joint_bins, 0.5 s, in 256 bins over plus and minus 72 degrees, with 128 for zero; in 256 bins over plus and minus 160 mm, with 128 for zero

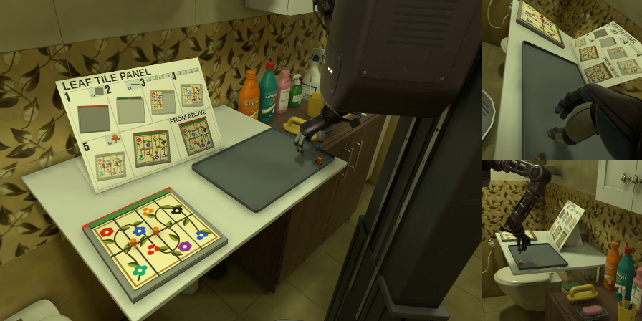R joints -28 84 -82 110 -79 -58 145, 55 -349 66, 0 0 -100, 99 14 0, 22, tips 12 22 105, 20 57 105, 6 56 105, -8 34 55, -18 33 50. Torso joints 927. Base. Camera 229 502 577, 3 -83 -55, -100 -7 5

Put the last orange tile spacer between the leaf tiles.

123 121 124 105 115 122 146 68 128 128 128 128 128 128 128 128 128 128 128 128 128 128 128 128 128 128 128
